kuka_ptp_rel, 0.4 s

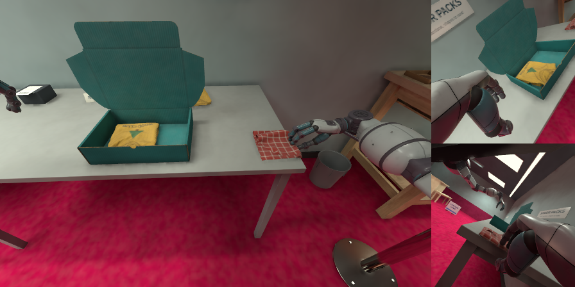R joints 80 53 -43 58 143 -91 -95, 754 -407 3, 2 67 -75, 3 75 67, 35, tips 21 31 153, 30 86 154, 6 87 154. L joints 112 82 -62 93 98 -70 -15, 709 573 238, 1 1 -100, -90 43 -1, 59, tips 21 -18 153, 30 -98 155, 6 -98 155. Torso joints 335. Base. Head -5 42. Camera 247 -8 492, 74 -7 -67, -9 -100 0

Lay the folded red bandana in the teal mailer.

R: PTP_REL {A1 -0.51, A2 -0.15, A3 0.25, A4 1.16, A5 -0.18, A6 1.00, A7 0.41}
R: GRIP(37.2)
L: GRIP(59.8)
